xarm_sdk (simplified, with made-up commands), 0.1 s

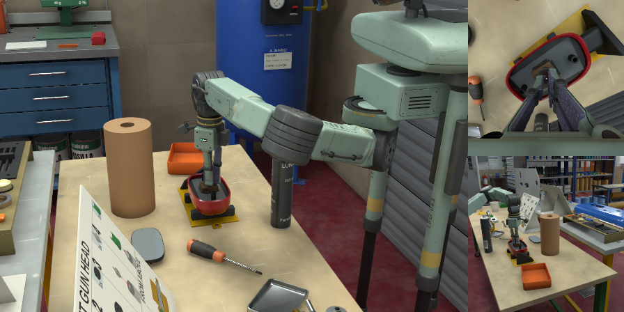R 582 -149 95, 0 0 -100, -55 -84 0, 7. Base. Camera 829 1077 690, -22 -89 -39, -97 24 1
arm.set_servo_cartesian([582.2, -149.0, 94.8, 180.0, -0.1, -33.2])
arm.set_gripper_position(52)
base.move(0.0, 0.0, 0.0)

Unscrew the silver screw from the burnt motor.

arm.set_servo_cartesian([581.3, -150.9, 95.8, 180.0, -0.1, -9.2])
arm.set_gripper_position(45)
base.move(-0.1, 0.0, 0.0)
